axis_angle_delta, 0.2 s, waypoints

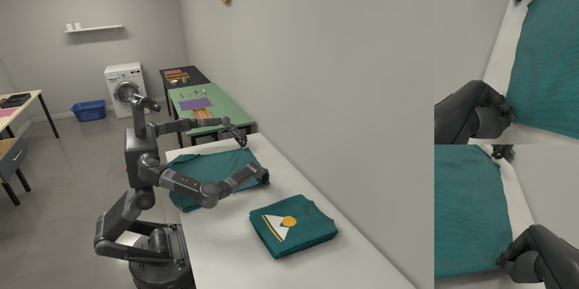R 652 -215 831, 22 0 -98, 56 82 12, 0, tips 13 48 122, 24 48 125, 4 46 125, -13 47 122, -28 50 110. L 709 227 833, 22 0 -97, -52 85 -12, 0, tips 12 -49 122, 23 -47 123, 3 -53 127, -12 -51 122, -27 -53 110. Base. Camera 108 -1335 1817, 22 84 -50, 95 -29 -7

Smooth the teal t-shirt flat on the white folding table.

right position: 0.0 0.0 0.0; thumb: 0.3 1.3 -0.6; index: -0.4 -1.0 -0.4; middle: 0.1 -0.4 -0.2; ring: 0.0 0.0 0.0; little: 0.0 0.0 0.0
left position: -0.1 -0.9 0.2; rotation: 0.85 0.48 -0.19 2.6; gripper: 0.6; thumb: -0.1 1.7 0.3; index: 0.3 -1.3 0.3; middle: -0.2 -1.0 0.1; ring: -0.1 -0.9 0.1; little: -0.2 -1.0 0.1
base: 0.0 0.0 0.0
